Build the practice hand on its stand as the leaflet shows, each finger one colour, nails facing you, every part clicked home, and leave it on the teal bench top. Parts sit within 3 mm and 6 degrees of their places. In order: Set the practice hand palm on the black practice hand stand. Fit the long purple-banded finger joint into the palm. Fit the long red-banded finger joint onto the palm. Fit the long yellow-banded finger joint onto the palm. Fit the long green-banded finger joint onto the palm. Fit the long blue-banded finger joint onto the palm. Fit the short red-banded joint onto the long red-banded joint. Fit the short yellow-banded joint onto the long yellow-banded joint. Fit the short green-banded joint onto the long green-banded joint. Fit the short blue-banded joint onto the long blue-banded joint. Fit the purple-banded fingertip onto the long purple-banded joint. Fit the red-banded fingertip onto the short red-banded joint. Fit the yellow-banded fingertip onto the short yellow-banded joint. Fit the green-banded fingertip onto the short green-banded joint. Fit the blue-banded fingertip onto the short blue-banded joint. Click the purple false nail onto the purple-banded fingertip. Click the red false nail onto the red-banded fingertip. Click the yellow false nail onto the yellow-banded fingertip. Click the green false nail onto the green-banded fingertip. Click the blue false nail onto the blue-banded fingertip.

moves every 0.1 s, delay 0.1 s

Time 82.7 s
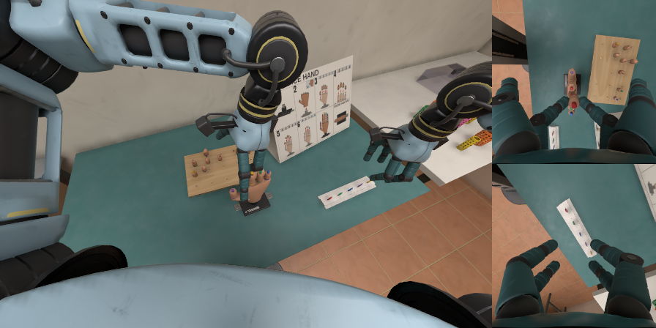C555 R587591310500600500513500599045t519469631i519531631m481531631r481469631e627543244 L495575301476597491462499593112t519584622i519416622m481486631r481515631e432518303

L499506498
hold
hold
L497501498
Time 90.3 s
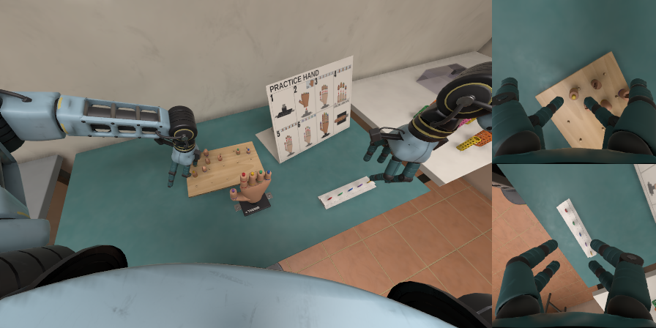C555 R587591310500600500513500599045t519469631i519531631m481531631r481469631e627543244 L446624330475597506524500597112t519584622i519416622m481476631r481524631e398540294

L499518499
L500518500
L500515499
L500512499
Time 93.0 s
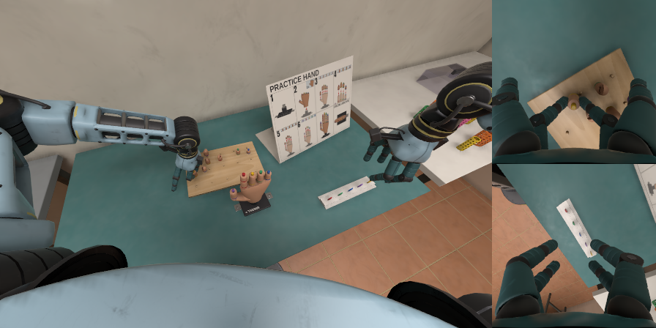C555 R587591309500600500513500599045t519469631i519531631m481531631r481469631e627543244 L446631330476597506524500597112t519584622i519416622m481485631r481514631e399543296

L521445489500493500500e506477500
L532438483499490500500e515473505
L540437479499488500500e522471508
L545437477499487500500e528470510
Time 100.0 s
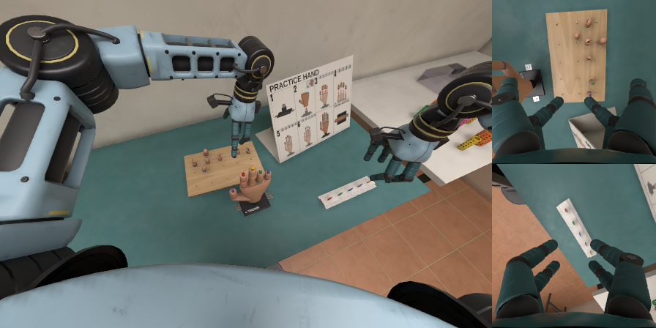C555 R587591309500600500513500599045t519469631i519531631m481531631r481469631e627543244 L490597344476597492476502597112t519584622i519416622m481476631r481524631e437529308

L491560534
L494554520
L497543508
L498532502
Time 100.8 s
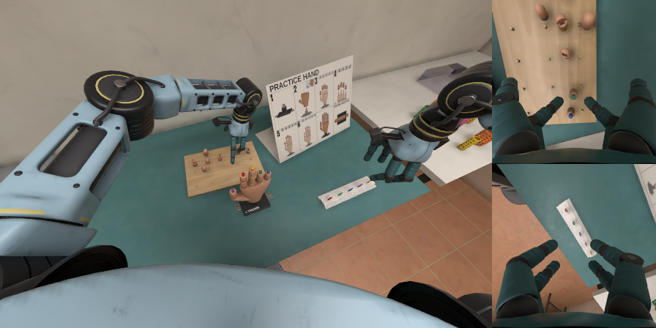C555 R587591309500600500513500599045t519469631i519531631m481531631r481469631e627543244 L486624356475597494477500597112t519584622i519416622m481476631r481524631e445547311

L499500499
L499500499500501500500
L499501500500505500500
L499502500500509500500
L499503500500511500500
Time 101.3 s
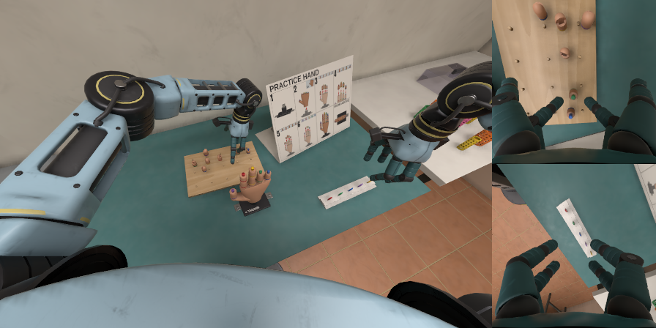C555 R587591309500600500513500599045t519469631i519531631m481531631r481469631e627543244 L486624356475597494479500598112t519584622i519416622m481476631r481524631e445547311

L499505500500511500500
L498511500500508500500
L499518499
L499519499
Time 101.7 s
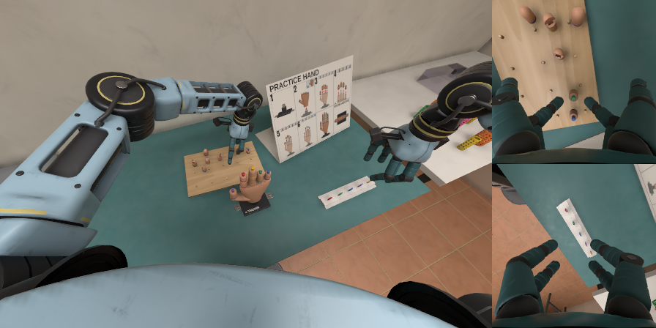C555 R587591309500600500513500599045t519469631i519531631m481531631r481469631e627543244 L486627357474597497492500600112t519584622i519416622m481476631r481524631e445548311

L499515499
L499508499
hold
hold
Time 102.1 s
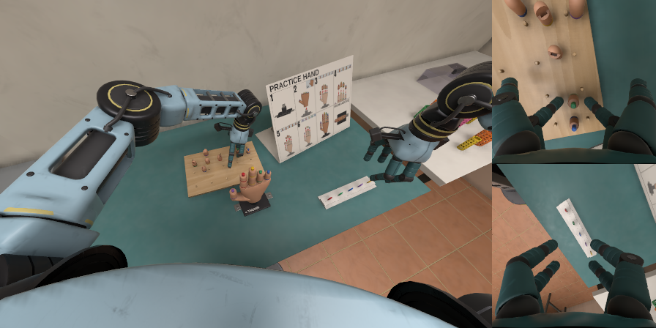C555 R587591309500600500513500599045t519469631i519531631m481531631r481469631e627543244 L486632356474597497493501600112t519584622i519416622m481476631r481524631e446551311

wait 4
L499498499
hold
L499499499
hold
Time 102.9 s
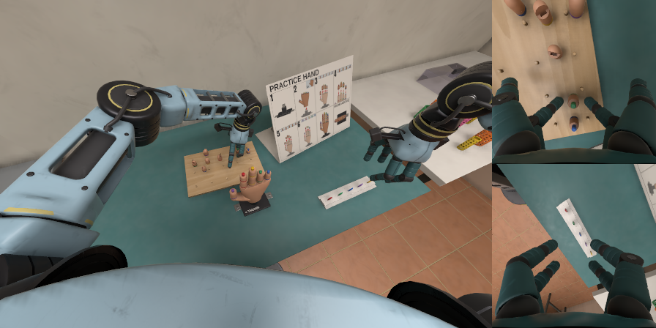C555 R587591309500600500513500599045t519469631i519531631m481531631r481469631e627543244 L486632356475597498493500600112t519584622i519416622m481476631r481524631e446551311

hold
Lm500507502r500492502
Lm500512499r500487499
Lm500513498r500486498
Lm500514497r500485496
Lm500514496r500485495
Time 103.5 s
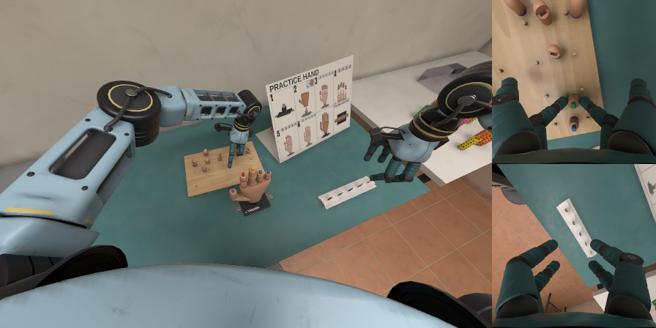C555 R587591309500600500513500599045t519469631i519531631m481531631r481469631e627543244 L486632356475597498493500600112t519584622i519416622m481484631r481515631e446551311

Lm500515495r500484493
hold
hold
hold
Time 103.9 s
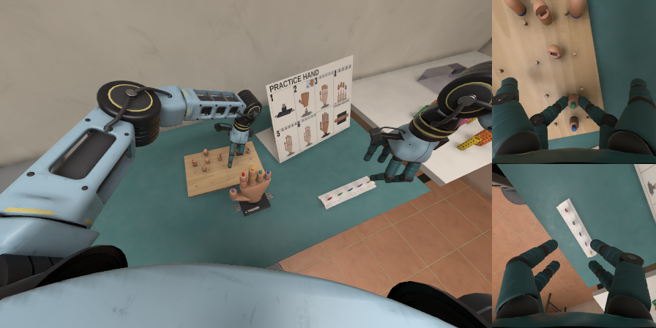C555 R587591309500600500513500599045t519469631i519531631m481531631r481469631e627543244 L486632356475597498493500600112t519584622i519416622m481485631r481513631e446551311

L499488499m500515494
L499475498e498483500
L500456495501499500500
L503443489500498500500
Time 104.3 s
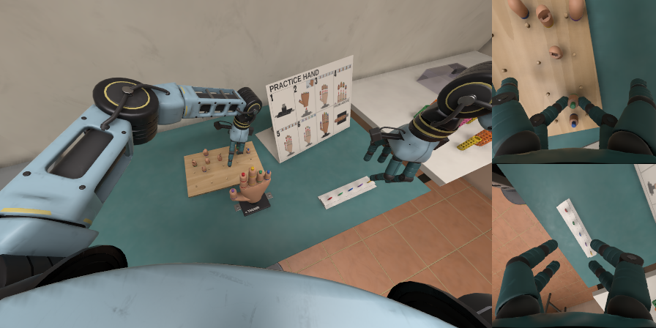C555 R587591309500600500513500599045t519469631i519531631m481531631r481469631e627543244 L486629356475597498493500600112t519584622i519416622m481485631r481513631e445548311

L507435479500496500500
L511434468499495500500
L515436459499495500500
L517439453499495500500
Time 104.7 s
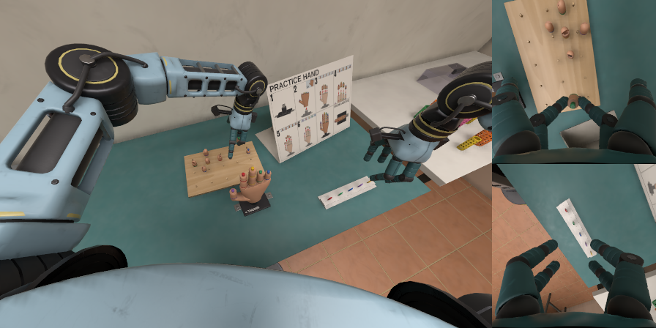C555 R587591309500600500513500599045t519469631i519531631m481531631r481469631e627543244 L489608350475597498489499599112t519584622i519416622m481485631r481513631e441535310

L518441450499495500500
L519443448499495500500
L521446446498495501500
L522452444498495501500
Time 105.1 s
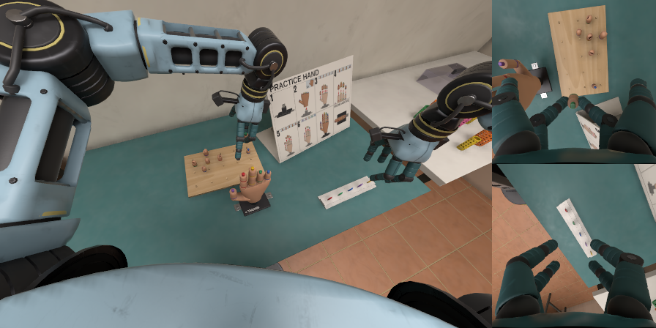C555 R587591309500600500513500599045t519469631i519531631m481531631r481469631e627543244 L496587334476597497483498599112t519584622i519416622m481485631r481513631e439523306

L522465443498495501500
L520480445499496500500
L516500454499497500500
L512514466
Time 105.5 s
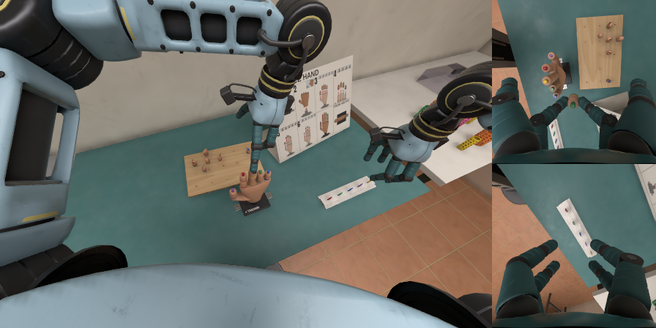C555 R587591310500600500513500599045t519469631i519531631m481531631r481469631e626543244 L504573315475597496478499598112t519584622i519416622m481485631r481513631e442515303

L507521480
L502521490498499500500
L500514496
hold
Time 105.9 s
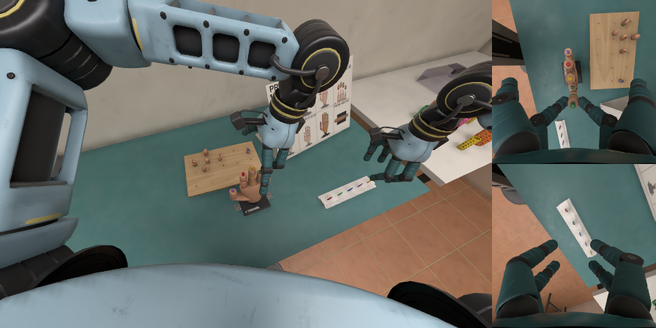C555 R587591310500600500513500599045t519469631i519531631m481531631r481469631e626543244 L508579306475597495476499597112t519584622i519416622m481485631r481513631e445516303

L499501499
hold
hold
L495501499
L492502498e494497499
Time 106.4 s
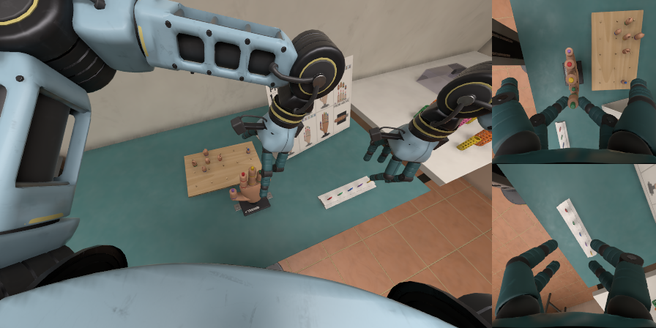C555 R587591310500600500513500599045t519469631i519531631m481531631r481469631e626543244 L508581306475597494476500597112t519584622i519416622m481485631r481513631e446517303

L491504497
L493506498
L496507498
L498507499
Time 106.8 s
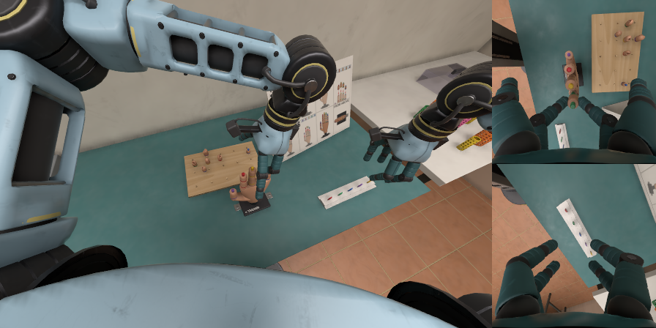C555 R587591310500600500513500599045t519469631i519531631m481531631r481469631e627543244 L506582305475597494476500597112t519584622i519416622m481485631r481513631e444517303

L498507499
L498508499
L498508499
L498508499
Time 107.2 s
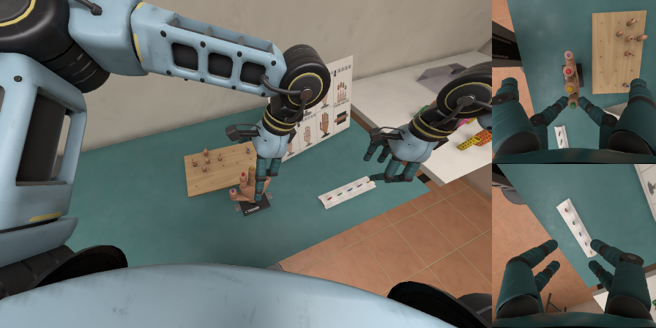C555 R587591310500600500513500599045t519469631i519531631m481531631r481469631e626543244 L505585305475597494476500597112t519584622i519416622m481485631r481513631e444518304

L498509499
L498509499
L498509500
L498508500
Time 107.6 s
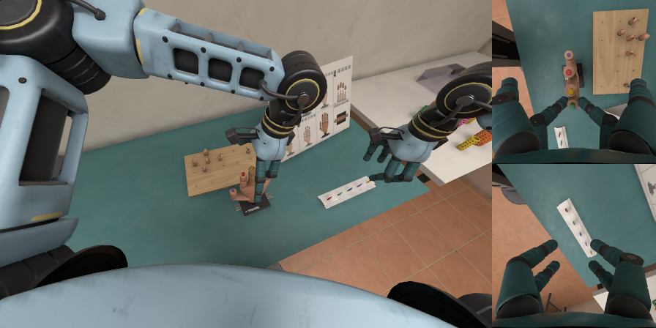C555 R587591310500600500513500599045t519469631i519531631m481531631r481469631e627543245 L505587305476597494476500597112t519584622i519416622m481485631r481513630e443518304

hold
hold
L499503500
L499500500
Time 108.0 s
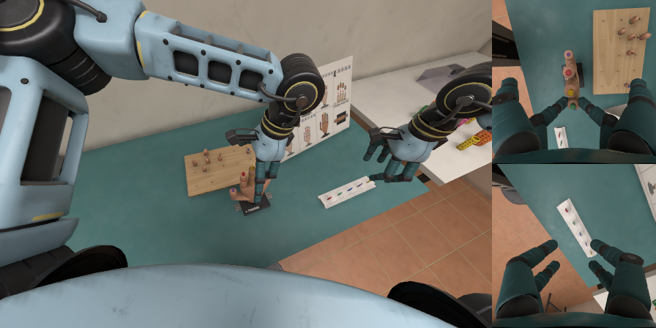C555 R587591310500600500513500599045t519469631i519531631m481531631r481469631e627543245 L505587306476597494476500597112t519584622i519416622m481485631r481513630e443519305

L499499500
hold
hold
Lm500497500r500504500
Lm500491500r500508499
